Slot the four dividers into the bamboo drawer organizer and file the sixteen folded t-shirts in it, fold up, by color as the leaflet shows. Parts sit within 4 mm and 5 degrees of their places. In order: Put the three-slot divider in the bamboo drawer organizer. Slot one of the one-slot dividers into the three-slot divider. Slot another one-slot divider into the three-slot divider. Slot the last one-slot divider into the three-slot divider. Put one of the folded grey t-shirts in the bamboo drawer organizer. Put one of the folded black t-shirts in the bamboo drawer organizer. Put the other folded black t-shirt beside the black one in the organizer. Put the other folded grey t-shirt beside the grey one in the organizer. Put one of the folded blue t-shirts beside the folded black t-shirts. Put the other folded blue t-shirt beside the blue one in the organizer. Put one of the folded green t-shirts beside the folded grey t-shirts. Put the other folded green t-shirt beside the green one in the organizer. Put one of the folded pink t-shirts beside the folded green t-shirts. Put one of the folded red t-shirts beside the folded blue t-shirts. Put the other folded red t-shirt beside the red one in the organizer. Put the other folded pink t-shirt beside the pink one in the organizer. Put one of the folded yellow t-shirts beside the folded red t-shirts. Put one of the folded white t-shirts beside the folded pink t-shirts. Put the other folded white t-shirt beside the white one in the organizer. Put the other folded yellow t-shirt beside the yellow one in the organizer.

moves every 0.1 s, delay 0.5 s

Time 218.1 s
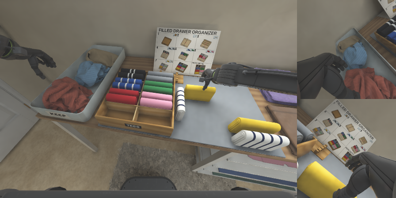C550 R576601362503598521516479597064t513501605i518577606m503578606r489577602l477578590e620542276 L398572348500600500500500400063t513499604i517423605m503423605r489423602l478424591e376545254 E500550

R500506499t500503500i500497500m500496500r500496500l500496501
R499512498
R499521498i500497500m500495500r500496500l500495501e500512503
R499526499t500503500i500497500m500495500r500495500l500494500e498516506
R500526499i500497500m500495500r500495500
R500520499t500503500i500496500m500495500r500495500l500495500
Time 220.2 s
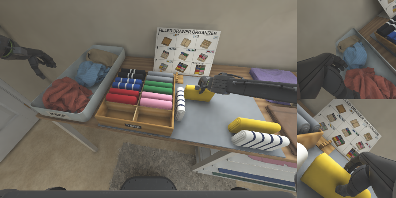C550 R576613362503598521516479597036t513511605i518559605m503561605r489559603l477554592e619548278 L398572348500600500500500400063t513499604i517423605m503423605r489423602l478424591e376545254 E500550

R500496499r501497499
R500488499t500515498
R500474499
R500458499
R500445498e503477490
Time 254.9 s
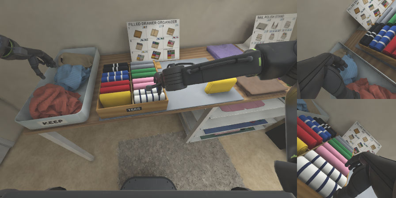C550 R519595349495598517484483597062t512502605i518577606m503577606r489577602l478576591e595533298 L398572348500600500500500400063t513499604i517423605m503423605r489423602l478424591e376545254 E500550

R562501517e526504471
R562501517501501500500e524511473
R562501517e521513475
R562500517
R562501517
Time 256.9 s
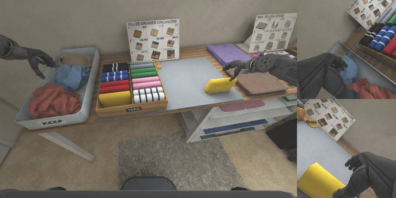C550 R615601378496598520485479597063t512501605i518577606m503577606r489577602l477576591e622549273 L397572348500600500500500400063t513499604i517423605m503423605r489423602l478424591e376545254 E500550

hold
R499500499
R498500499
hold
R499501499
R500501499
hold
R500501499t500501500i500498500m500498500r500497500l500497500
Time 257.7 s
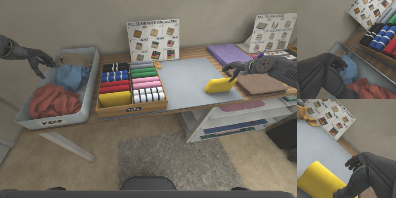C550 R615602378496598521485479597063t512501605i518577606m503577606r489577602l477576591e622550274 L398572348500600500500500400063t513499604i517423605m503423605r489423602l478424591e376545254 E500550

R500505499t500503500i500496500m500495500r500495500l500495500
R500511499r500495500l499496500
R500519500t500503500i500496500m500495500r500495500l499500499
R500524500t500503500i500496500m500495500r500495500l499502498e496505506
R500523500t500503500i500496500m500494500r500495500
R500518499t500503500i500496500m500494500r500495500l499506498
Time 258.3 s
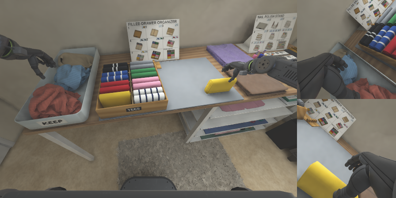C550 R615602378496598521485479597062t513502605i518576606m503576606r489576602l478573592e622550274 L398572348500600500500500400063t513499604i517423605m503423605r489423602l478424591e376545254 E500550

R500511499t500503500i500495500m500494500r500495500
Rt500503500i500495500m500494500r500495500l500504500
Rt500504500i500495500m500494500r500495500
Ri500494500m500496500r500495500
Rt500504500i500494500m500500499r500495500
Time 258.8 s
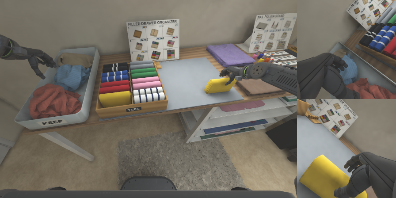C550 R615610378496598520485479597050t513506605i518570606m503567606r489568602l477570592e621552275 L398572348500600500500500400063t513499604i517423605m503423605r489423602l478424591e376545254 E500550

Rt500505500i500494500r500495500
Ri500494500r500495500
Rt500503499i500498499m500499500r500499500
Rt500508499i499496499m500497500r501498499
R500501498500501500500t501514497i499494498m500496499r501498499
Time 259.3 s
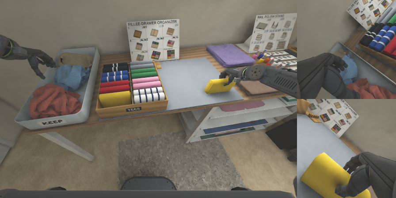C550 R615612378496598521485479597038t513511605i518562606m503560606r489560602l477576592e621553276 L398572348500600500500500400063t513499604i517423605m503423605r489423602l478424591e376545254 E500550

Rt501515498i499493498m500496499
Rt501515498i500492498m501496499
hold
hold
R500492500m500496499
R500482500
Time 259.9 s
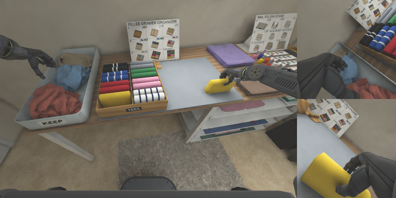C550 R615612378496598521485479597034t512513604i518559605m503560605r490559602l477575592e621553276 L398572348500600500500500400063t513499604i517423605m503423605r489423602l478424591e376545254 E500550

R500465499
R500452498
R500441498e502478494
R497438498e500476497
R485443495
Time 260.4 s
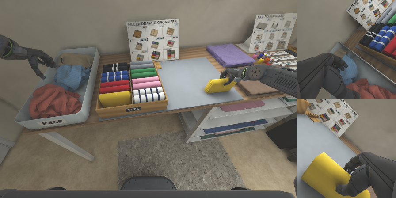C550 R615610378497598520486479597033t513513605i518558605m504559605r490558602l477575592e621552275 L397572348500600500500500400063t513499604i517423605m503423605r489423602l478424591e376545254 E500550

R471453492
R455470487
R445486484
R439496482
R437500482500499500500e496489503
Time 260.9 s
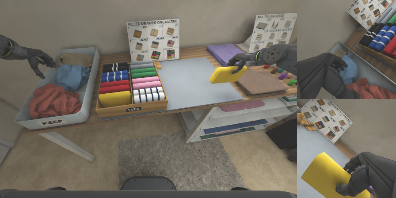C550 R614588378496598521486479597033t513513605i518558605m503559605r490558602l477575592e622545273 L397572348500600500500500400063t513499604i517423605m503423605r489423602l478424591e376545254 E500550

R436501482e493487508
R436501482
R436501482
R436500482
R436500482e481486522
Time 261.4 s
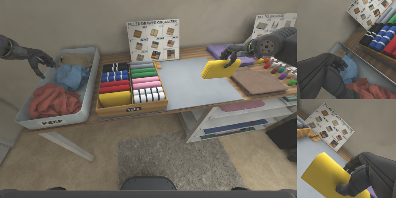C550 R593578372497598521486479597033t513513605i518558605m503559605r490558602l477575592e623539270 L398572348500600500500500400063t513499604i517423605m503423605r489423602l478424591e376545254 E500550

R436501482499499501500e477484525
R437501482e474483526
R437500482e470484528
R437500482e466485529
R437500482e463486529
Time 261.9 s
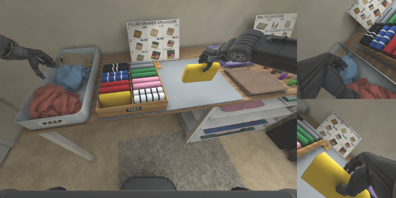C550 R564578365497598521485479597033t513513605i518558605m503559605r490558602l477575592e619535275 L398572348500600500500500400063t513499604i517423605m503423605r489423602l478424591e376545254 E500550

R437500482e458486529
R438501482e455488528
R438500482499499500500e451488526
R438500481e448489523
R437500481e445490520
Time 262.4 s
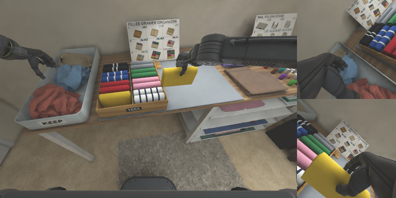C550 R536578357497598520485480597033t513513605i518558605m503559605r490558602l477575592e607528286 L398572348500600500500500400063t513499604i517423605m503423605r489423602l478424591e376545254 E500550

R437500481e443489516
R438500482e439484510
R438500482e437485505
R438500481e438490502
R438500481500499501500e440498501
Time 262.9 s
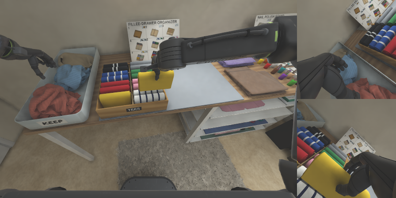C550 R508578350497598519484481597033t513513605i518558605m503559605r490558602l477575592e587523299 L398572348500600500500500400063t513499604i517423605m503423605r489423602l478424591e376545254 E500550

R441501482e445509503
R446503484e453523506
R461508488e467530508
R478513492e479524506
R492511497e491514504
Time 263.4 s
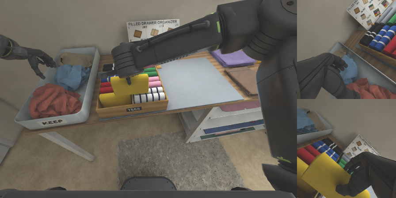C550 R480578342497598518484481597033t513513605i518558605m503559605r490558602l477575592e560518303 L398572348500600500500500400063t513499604i517423605m503423605r489423602l478424591e376545254 E500550

Re496505501
hold
hold
R501500499
hold
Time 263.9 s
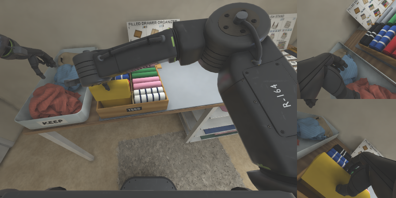C550 R461581337497598518484482597033t513513605i518558605m503559605r490558602l477575592e542526306 L398572348500600500500500400063t513499604i517423605m503423605r489423602l478424591e377545254 E500550

hold
R502500498
R503500498
hold
R502500499
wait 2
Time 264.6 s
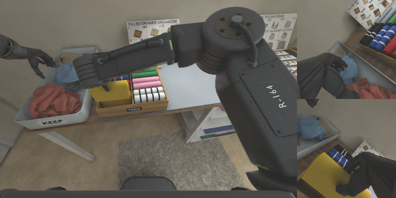C550 R460582337496598518484481597033t513513605i518558605m503559605r490558602l477575592e541527306 L398572348500600500500500400063t513499604i517423605m503423605r489423602l478424591e377545254 E500550

R501508500499500499500
R501516500498499498500
R500526501498499498500e496521506
R500532501498499499500e498529508
R501537500e499537509
R501539499e498537507
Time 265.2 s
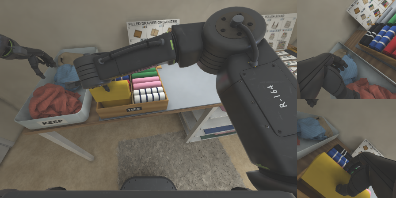C550 R461582337496598518484481597033t513513605i518558605m503559605r490558602l477575592e541527306 L398572348500600500500500400063t513499604i517423605m503423605r489423602l478424591e377545254 E500550

R502541498t499514498r499498499e500542506
R501541498e500540504
R501534498e499533502
R501525499e499522500
R501514498
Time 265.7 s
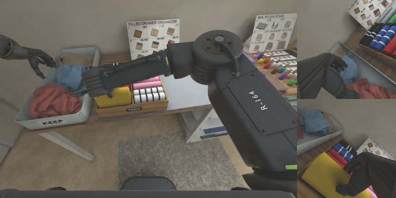C550 R460595337498599515482485597033t513514605i518558605m503559605r490558602l477575592e540537309 L398572348500600500500500400063t513499604i517423605m503423605r489423602l478424591e377545254 E500550

hold
hold
hold
Rt500510498i500494499m500497499r500499500
R502502499t500504500i500498500m500499500
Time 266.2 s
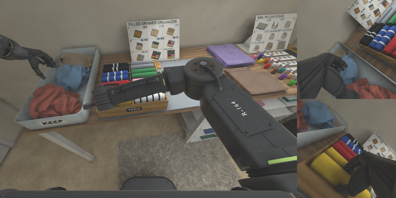C550 R460609337498599515482485597033t513513605i518558605m503559605r489558602l477575592e540553310 L398572348500600500500500400063t513499604i517423605m503423605r489423602l478424591e376545254 E500550

R502500499t500499500i500501500m500501500r500501500
R502496498i500501500m500501500r500501500l500501499
R501489498t500498500i500502500m500502500r500502500l500502499
R501480498t500497500i500502500m500503500r500503500l500503499e499479499
R503467499t500494500i500507500m500508500r500507500l500505498e501467499 Le501497502
R508457499t500490500i500512500m500512500r500513500l500509496e507459498
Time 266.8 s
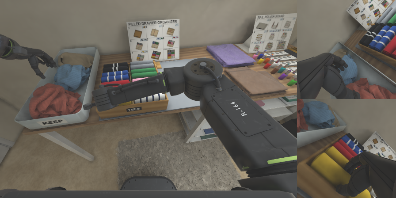C550 R460609337498599515482485597033t513514605i518559606m503559605r489559602l477575592e540554311 L398572348500600500500500400063t513499604i517423605m503423605r489423602l478424591e376545254 E500550

R524458500t500490500i500514500m500514500r500514500l500511495e522459499
R542468501499501499500t500494500r500511500l499509496e536456497
R556479503498502499500l499504498e545453493
R562487504498503500500r501502500e550456489
R565491504497503500500l500498501e554469488
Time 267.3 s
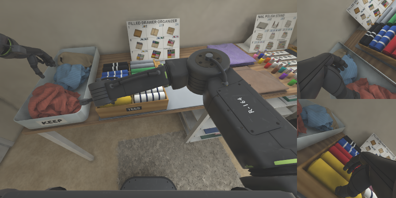C550 R461600337498599515482485597043t513509605i518564606m503565605r489564602l477577591e541548310 L398571348500600500500500400063t513499604i517423605m503423605r489423602l478424591e377545254 E500550

R565492504497503499500l500497501e558482488
R565492504497503499500l501497502e559490486
R565493504l501496502e559494482
R565493503498502499500l500496502e559497478
R565493503498502499500e558499474
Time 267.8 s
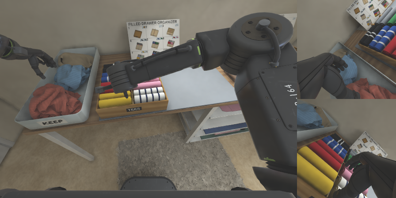C550 R481589338498599514484486598063t512501605i518576606m503577605r489577602l476585587e556530309 L398572348500600500500500400063t513499604i517423605m503423605r489423602l478424591e376545254 E500550

R565493503497503500500l500498501e556501470
R565493504497503500500e554504467
R565493504498503500500e550506464
R565493503498503499500
R564493503498503499500
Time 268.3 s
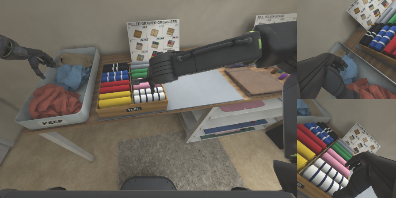C550 R509585340499599511487489599063t512501605i518577606m503577605r490577602l477580590e583525302 L398572348500600500500500400063t513499604i517423605m503423605r489423602l478424591e376545254 E500550

R564493503498502499500
R564493504498502499500
R564493504498502500500e529513461
R564492503498503500500
R564492503498503500500
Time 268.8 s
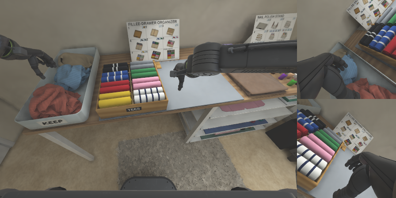C550 R537581342499600508492492599063t512501605i518577606m503577605r490577602l477579590e607527287 L398572348500600500500500400063t513499604i517423605m503423605r489423602l478424591e376545254 E500550

R563492503498503499500
R563493503498503499500
R563493503498502499500
R563493503498502500500
R561493503498502500500
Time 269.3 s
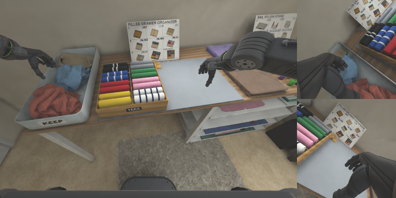C550 R565578344499600505495495600063t512501605i518577606m503577605r490577602l477579590e622535269 L398572348500600500500500400063t513499604i517423605m503423605r489423602l478424591e376545254 E500550

R556493503498503499500
R545494502
R531496501
R517499500
R507500500500501500500
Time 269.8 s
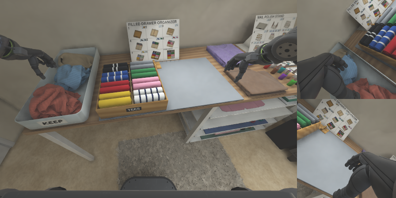C550 R593574346499600502498498600063t512501605i518577606m503577605r490577602l477579590e629542256 L398572348500600500500500400063t513499604i517423605m503423605r489423602l478424591e376545254 E500550

hold
R500500499
hold
hold
hold
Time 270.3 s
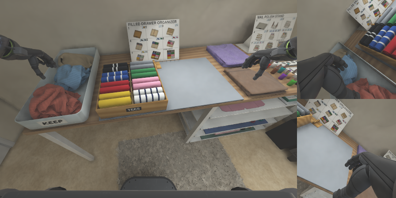C550 R609572347500600500500500600063t512501605i518577606m503577605r490577602l477579590e630544253 L397572348500600500500500400063t513499604i517423605m503423605r489423602l478424591e376545254 E500550

R499500499
R498500499
hold
hold
hold
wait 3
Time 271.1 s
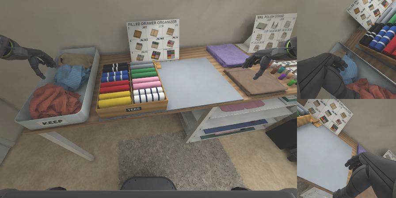C550 R609572347500600500501500600063t512501605i518577606m503577605r490577602l477579590e630544253 L398572348500600500500500400063t513499604i517423605m503423605r489423602l478424591e376545254 E500550

hold
hold
hold
hold
hold
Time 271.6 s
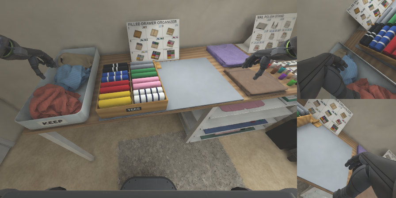C550 R609572347500600500501500600063t512501605i518577606m503577605r490577602l477579590e630544253 L398572348500600500500500400063t513499604i517423605m503423605r489423602l478424591e376545254 E500550

hold
hold
